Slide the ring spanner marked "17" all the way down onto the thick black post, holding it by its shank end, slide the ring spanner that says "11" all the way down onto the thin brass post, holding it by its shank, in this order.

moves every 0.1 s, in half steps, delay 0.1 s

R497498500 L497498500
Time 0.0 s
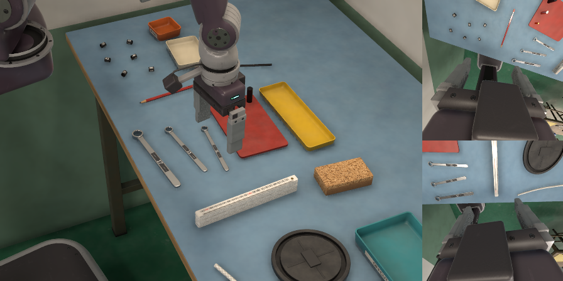C542 R505714499501600500556500417094e476593501 L459698602501600500556500417094e415587594

R497504500 L497504500
R497518500e502520501 L497518500e502520501
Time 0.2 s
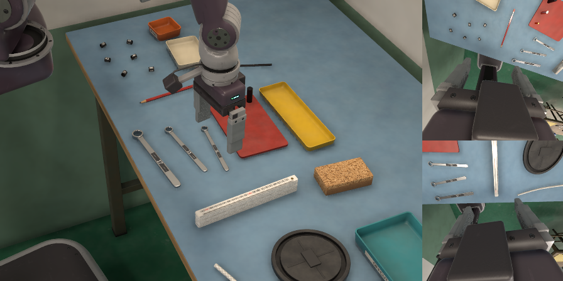C542 R505715499501600500556500417094e476594501 L459698602501600500556500417094e415587594

R497532500e500536500 L497534500e500536500
R497540500e500544500 L497542500e500544500
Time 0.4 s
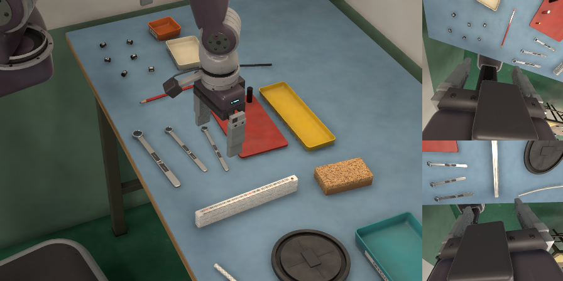C542 R505719499500600500556500417094e476598501 L459702602500600500556500417094e415591594

R497542500e502544501 L497542500e502544501
R497536500e499540502 L497536500e500540500
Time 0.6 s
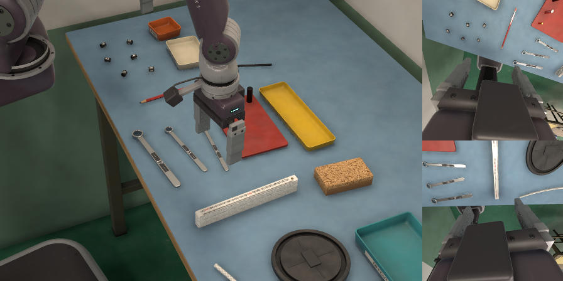C542 R505724499500600500555500417094e476603501 L459707602501600500556500417094e415596594

R497520500e496526502 L497522500e497528500
hold
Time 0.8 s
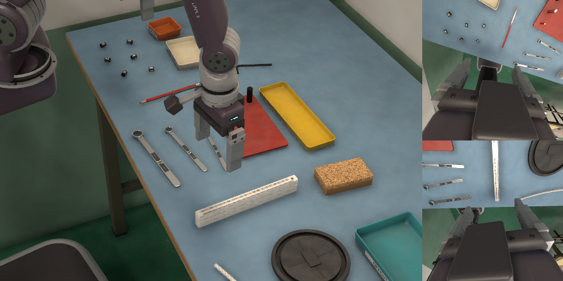C542 R505726499501600500556500417094e476605501 L459710602501600500556500417094e415598594

hold
hold
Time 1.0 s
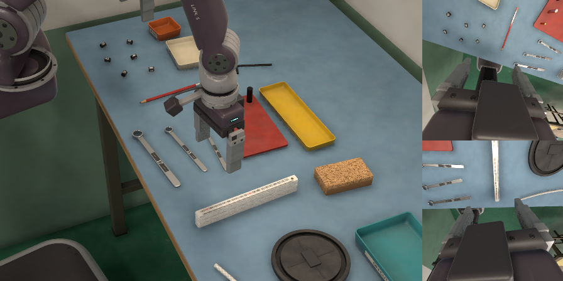C542 R505726499501600500556500417094e475606501 L459710602501600500556500417094e415599594

hold
hold
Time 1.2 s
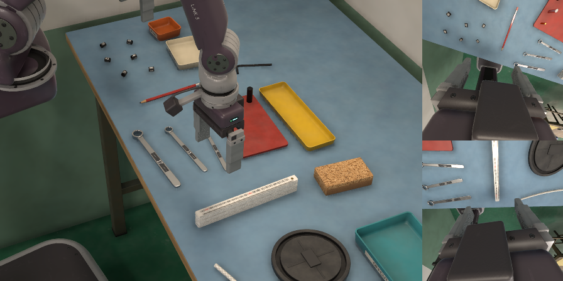C542 R505726499501600500556500417094e475606501 L459710602501600500556500417094e415599594

R493502505500506497500
R490506510499514494500
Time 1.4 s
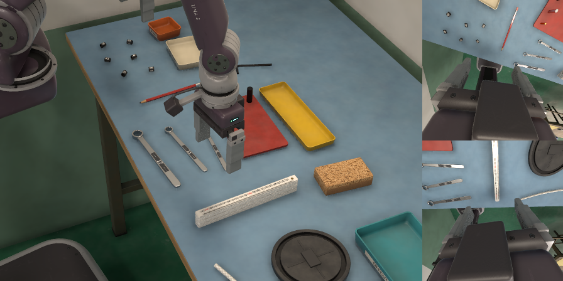C542 R505727499501600500554499416094e475606501 L459710602501600500556500417094e415599594

R487510513499522492500
R483512515497526490500
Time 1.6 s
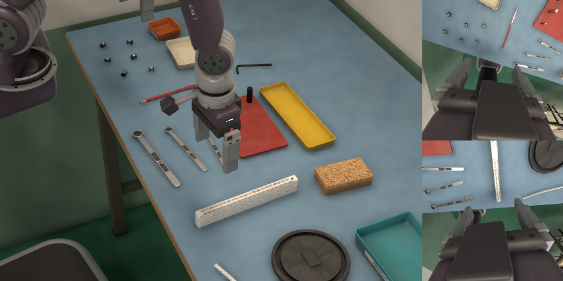C542 R504728500503600500549498413094e475606502 L459710602501600500556500417094e415599594

R481514518496530489500
R480516520497534488490
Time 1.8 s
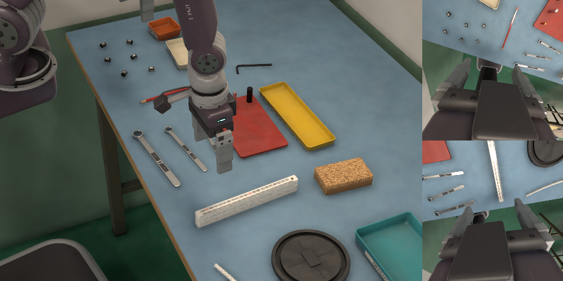C542 R502729501507600498539495408094e475606503 L459710602501600500556500417094e415599594

R480516520498534486500
R477516520498534486482
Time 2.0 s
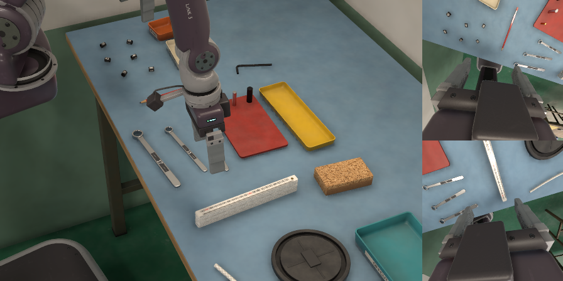C542 R501732504513599495524492403084e470609507 L459710602500600500556500417094e415599594

R472518519497536488500
R474518517497536488492
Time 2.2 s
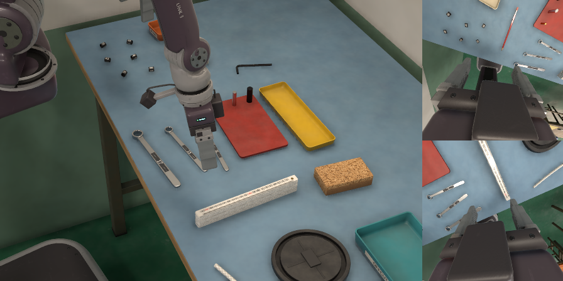C542 R498734507517598492510490401076e461614509 L459710602501600500556500417094e415599594

R475518516499534489500
R475518516499534489492e449534516 Le502500501
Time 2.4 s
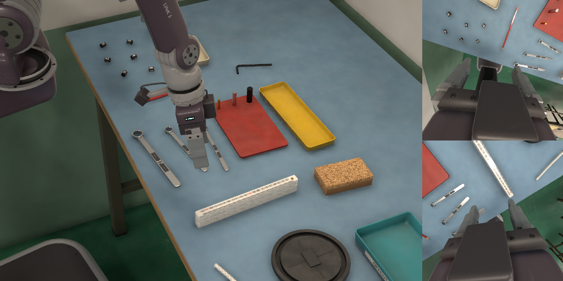C542 R497735508520597489499489401068e457616510 L459710602501600500556500417094e415599594

R475518519497534488500e461530517 Le503500502
R476518517497534488493e480520522
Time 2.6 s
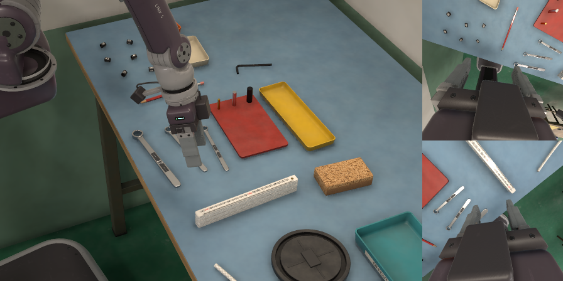C542 R494738510522596486486489402060e451620512 L459710602501600500556500417094e415599594

R478518515497536488500e497514523
R476518517499536489492e505512527
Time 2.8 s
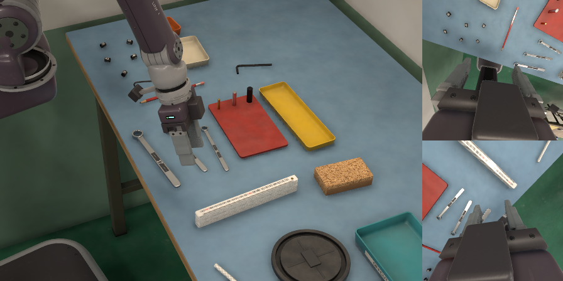C542 R491740512525595480469488406053e449623516 L459710602501600500556500417094e415599594

R479518517500534487500e505514529
R479520514498534486492e503520528 Le502500501
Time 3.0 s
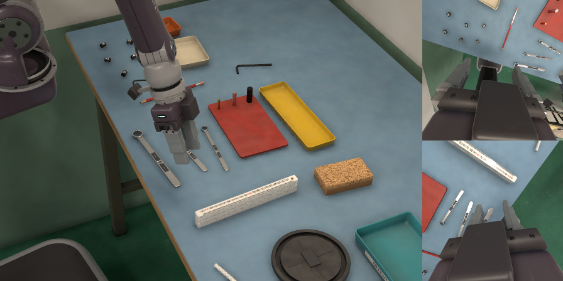C542 R489742514527593476457490411045e449624519 L459710602501600500556500417094e415599594

R479522514497534488500e505522532
R482522514497534488496e507524533 Le502502501
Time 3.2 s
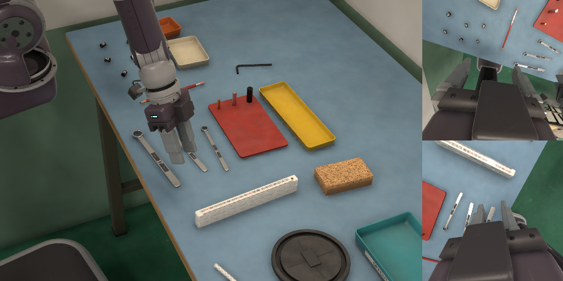C542 R487745516528592471445491417037e450627522 L459710602501600500556500417094e415599594

R483524512498536486500e510526533 Le503500502
R483524512500536487500e513524536
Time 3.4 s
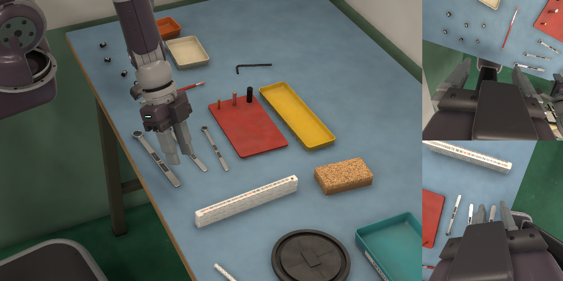C542 R486748517528590467433493426033e451630526 L459710602501600500556500417094e415599594

R484526510500534487500e516528535 Le502500501
R487528507497532488500e516532535 L497498500e502500501
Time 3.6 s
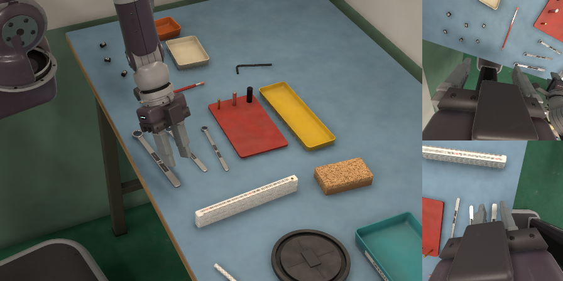C542 R484751519527589462424496435033e453633530 L459710602501600500556500417094e415599594

R489528504497526490500
R491530505501520493500
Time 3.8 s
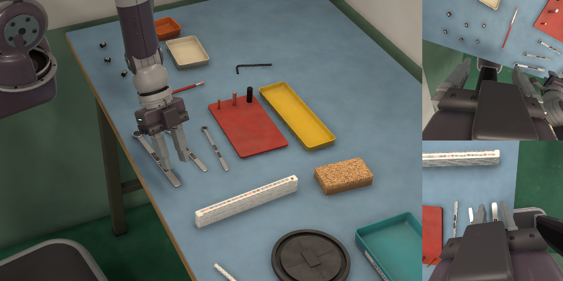C542 R483755519526587458417498444033e454637534 L459710602501600500556500417094e415599594

R493530502501512496500
R494526501e511524511
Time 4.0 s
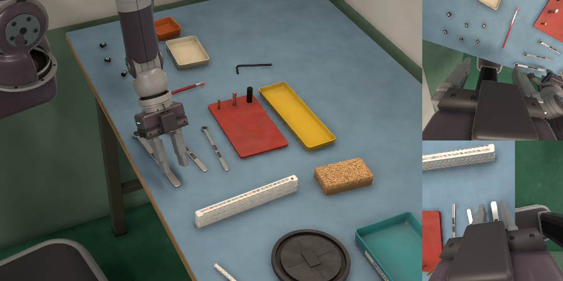C542 R482758519526586457414500449033e454641535 L459710602501600500556500417094e415599594

R496516502
hold
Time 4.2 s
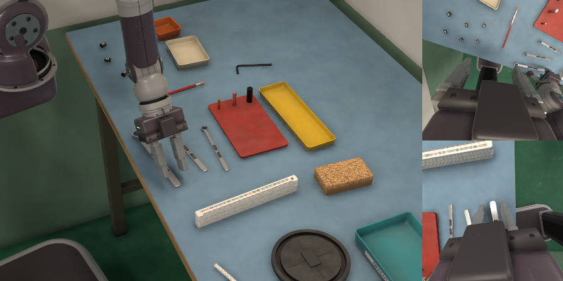C542 R482760520526586457414500449033e456643536 L459710602501600500556500417094e415599594

hold
hold
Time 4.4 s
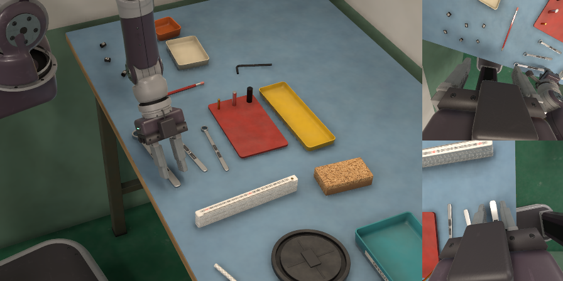C542 R482760520526587457414500449033e456643536 L459710602501600500556500417094e415599594

hold
hold
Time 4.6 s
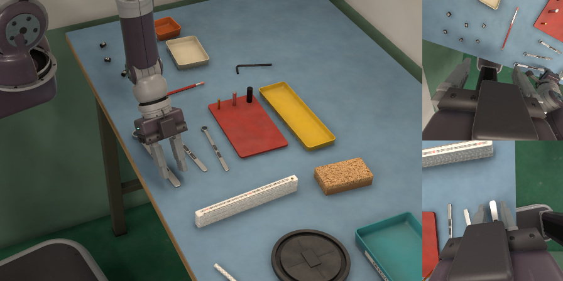C542 R482760520526587457414500448033e456643536 L459710602501600500556500417094e415599594

R498496499
hold
hold
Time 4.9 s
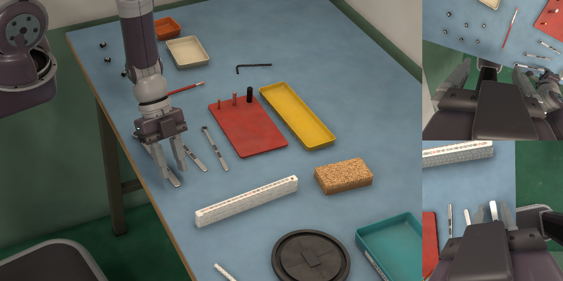C542 R482760520526587457414500448033e455643536 L459710602501600500556500417094e415599594

hold
R499500502
R499504502
R500508500501498498500
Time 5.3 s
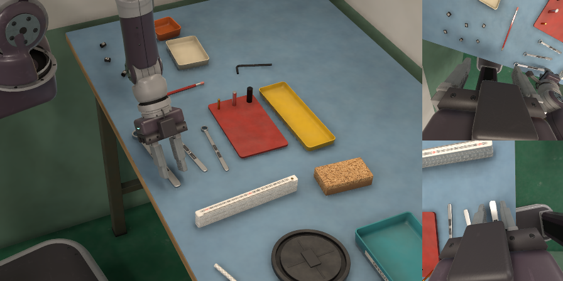C542 R482760520526587457414500448033e456643536 L459710602501600500556500417094e415599594

R500508500
R498508499
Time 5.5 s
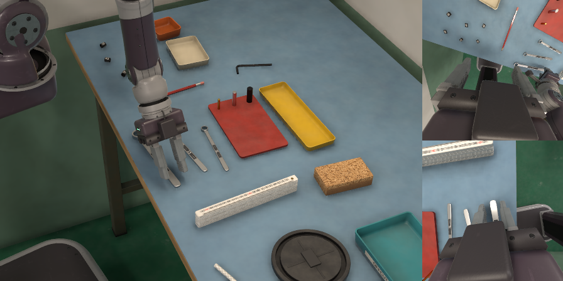C542 R482761520526587458415500448033e455644536 L459710602501600500556500417094e415599594

R498508499
R497508500
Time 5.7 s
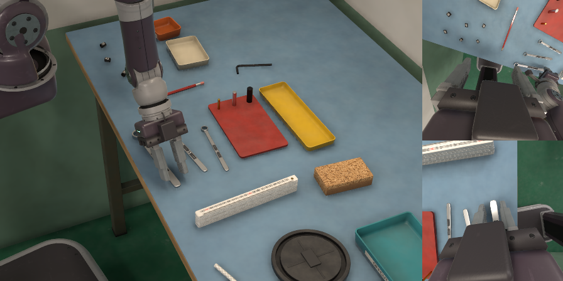C542 R483762520527587458415501448033e456645536 L459710602501600500556500417094e415599594

R497508500
R500508500
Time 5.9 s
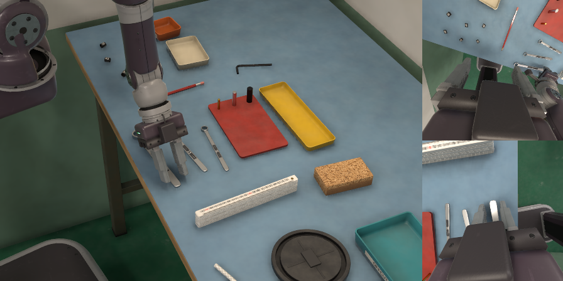C542 R482764520527587458415501448033e456646536 L459710602501600500556500417094e415599594

R500506500
R497504500
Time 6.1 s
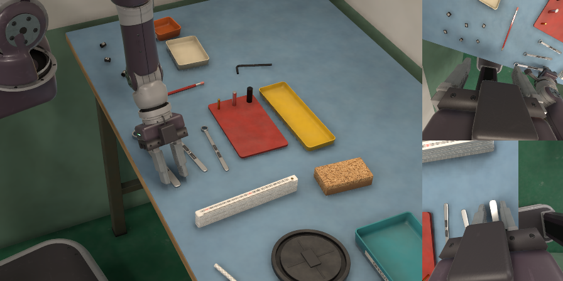C542 R483765520527587458415501448033e456647536 L459710602501600500556500417094e415599594

R497504500
R498498499
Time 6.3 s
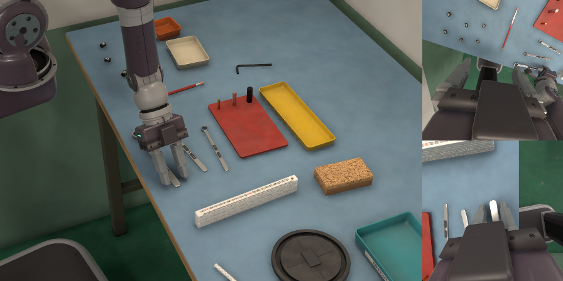C542 R483765520527586458415501448033e456647536 L459710602501600500556500417094e416599594

hold
hold
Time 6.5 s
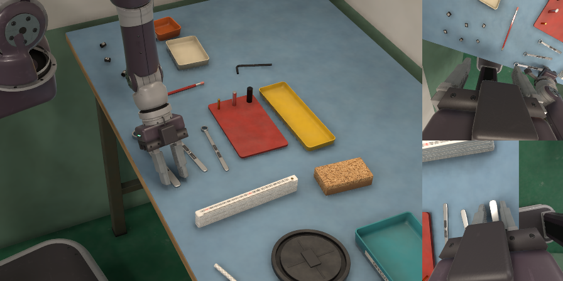C542 R483765520527587458415501448033e456647536 L459710602501600500556500417094e416599594

hold
R497498500
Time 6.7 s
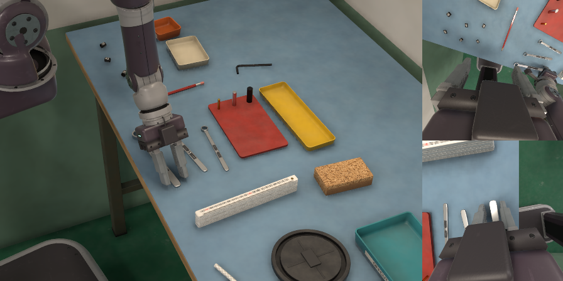C542 R483765520527587458415501448033e456647536 L459710602501600500556500417094e415599594

hold
R497498500500500500467
hold
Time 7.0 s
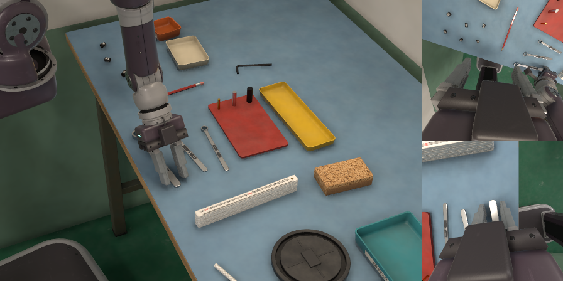C542 R483765520527587458415501448024e456647536 L459710602501600500556500417094e415599594

hold
hold
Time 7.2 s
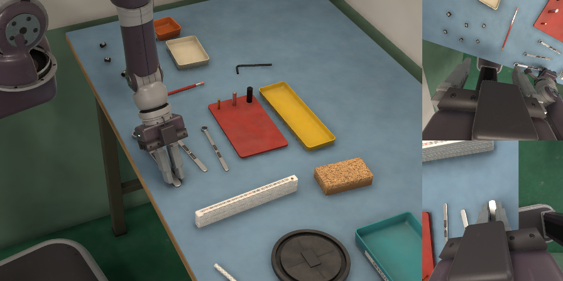C542 R483765520527587458415501448017e456647536 L459710602501600500556500417094e415599594

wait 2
R500486500
R500472500
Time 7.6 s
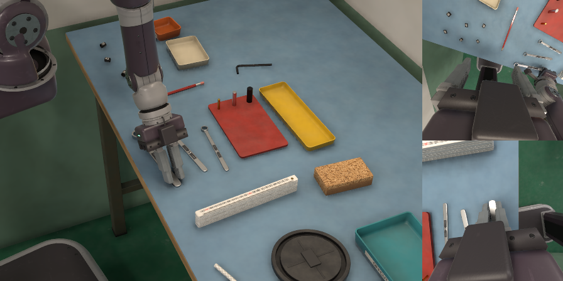C542 R483765520527587458415501448017e456647536 L459710602501600500556500417094e415599594

R503458502
R509450505
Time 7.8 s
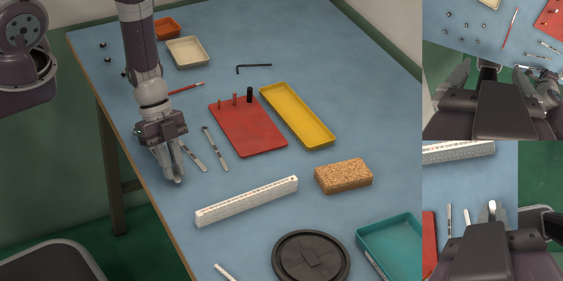C542 R483760520527587458415501447017e455642536 L459710602501600500556500417094e415599594

R513454506
R513466506
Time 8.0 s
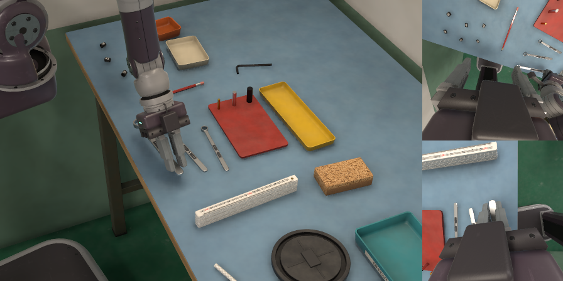C542 R485754521527587458415501447017e455637535 L459710602501600500556500417094e415599594

R508482503
hold
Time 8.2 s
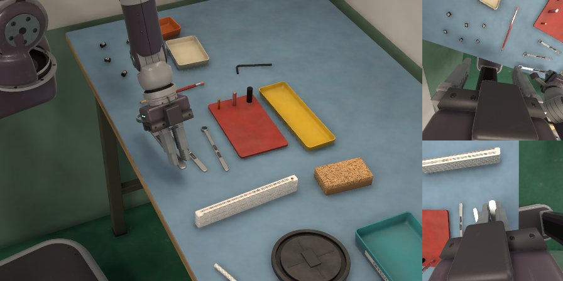C542 R486752521527587458415501448017e455636535 L459710602501600500556500417094e415599594

hold
hold
R511496506
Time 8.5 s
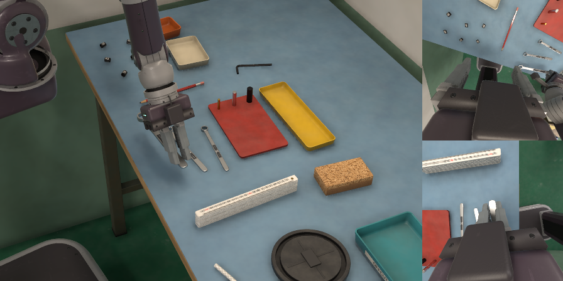C542 R486752521527587458415501448017e455636535 L459710602501600500556500417094e415599594

R527492514500502500500
R542490521501504498500e516502502 Le500500503
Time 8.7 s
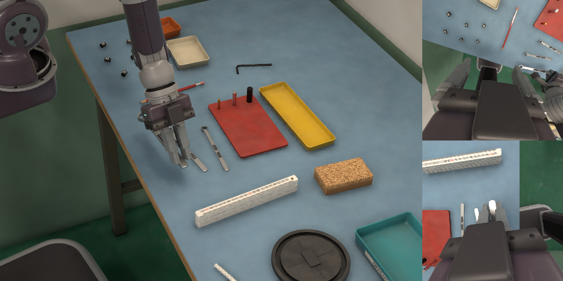C542 R488752522527587458415501448017e457636536 L459710602501600500556500417094e415599594

R555488528501504498500e521502506
R568486533501506498500e534504512
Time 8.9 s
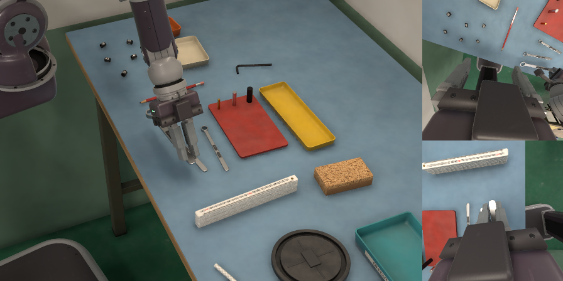C542 R494751525526587457414501449017e459636536 L459710602501600500556500417094e415599594

R577488538501506498500e539512513 Le502502501
R583490540504506498500
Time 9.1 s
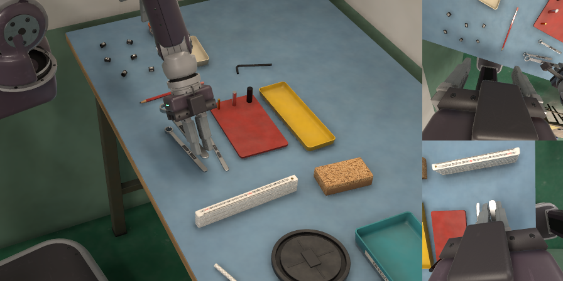C542 R502750528525587457412501452017e464638538 L459710602501600500556500417094e415599594

R585492541502506497500
R585496541502504497500
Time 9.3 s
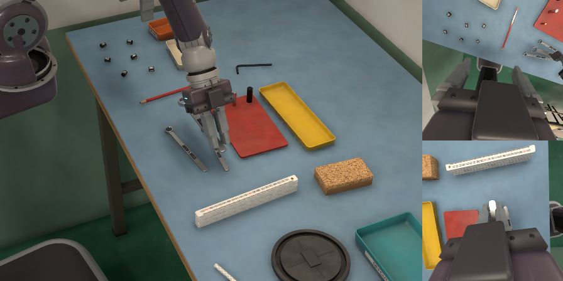C542 R511749533524587457411502454017e468641540 L459710602501600500556500417094e415599594

R585498541502504497500
R585496541502506497500
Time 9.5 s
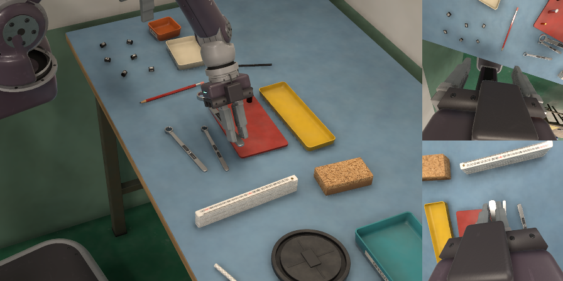C542 R521749537524587456410502456017e473645541 L459710602501600500556500417094e415598594

R583498540502506497500
R572500534
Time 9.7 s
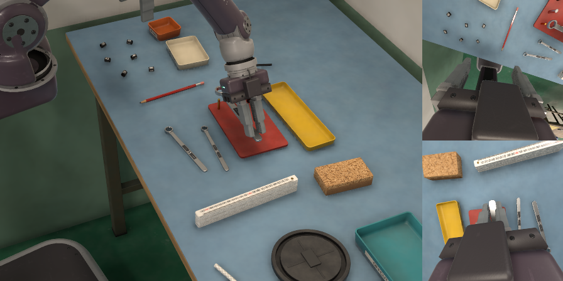C542 R528749541523587456409503458017e475648542 L459710602501600500556500417094e415598594

R557502527501502498500e527544511 Le503502502
R538502520e520534510 Le505502504
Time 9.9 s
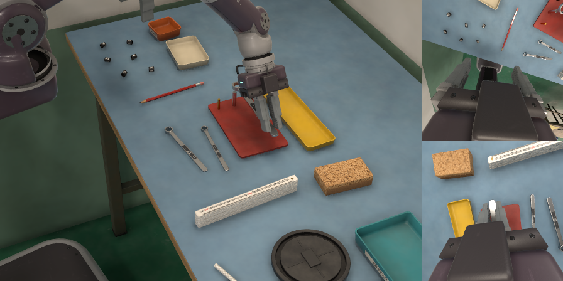C542 R538750545522587456409503459017e480656544 L459710602501600500556500417094e415598594

R523504513e511528506 Le503500502
hold
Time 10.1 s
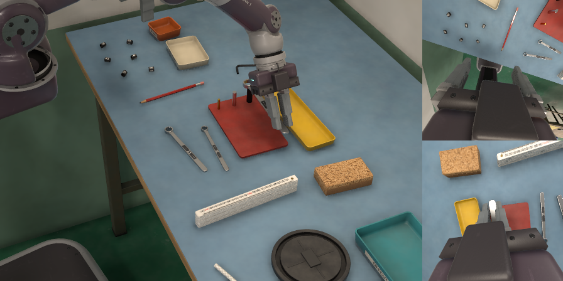C542 R542750547522587456408503460017e481659545 L459710602501600500556500417094e416598594

R500498500
hold
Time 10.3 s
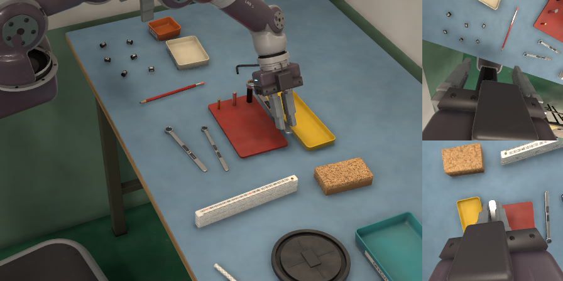C542 R543751548523587456409504460017e481660545 L459710602501600500556500417094e416598594

R497496500501500498500
hold
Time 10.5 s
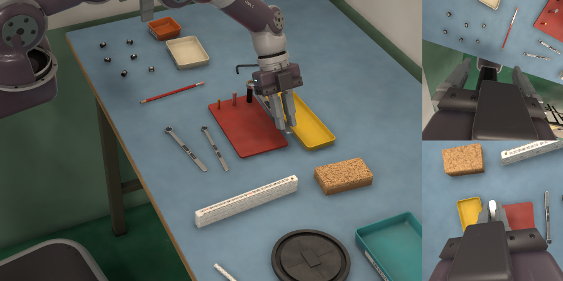C542 R543751548523587456409504460017e481659545 L459710602501600500556500417094e416598594

hold
hold
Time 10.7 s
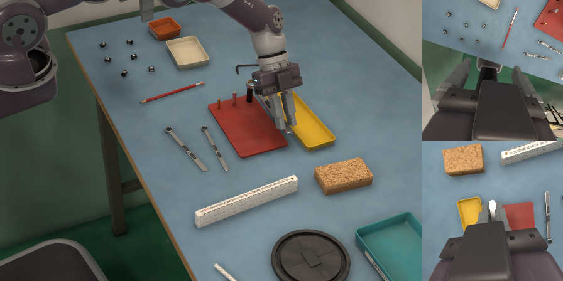C542 R543750548523587457409504460017e481659545 L459710602501600500556500417094e416598594

R496500499
R496502499
R494502501e505502504
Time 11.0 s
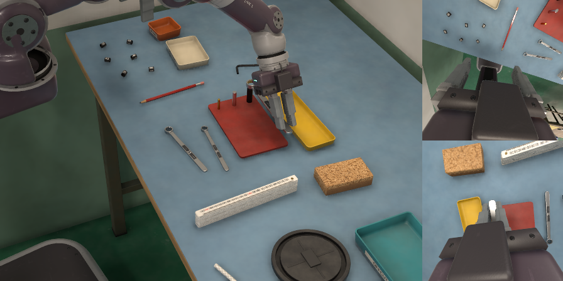C542 R543751548523587457409504460017e481660545 L459710602501600500556500417094e416598594

R496502502e506502505
R497506500e503506502
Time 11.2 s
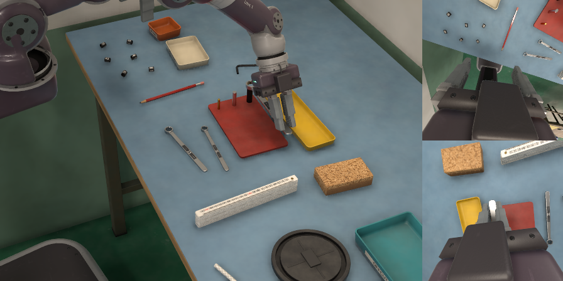C542 R543751548523587456409504460017e482659545 L459710602501600500556500417094e416598594

R496508499
R497508500
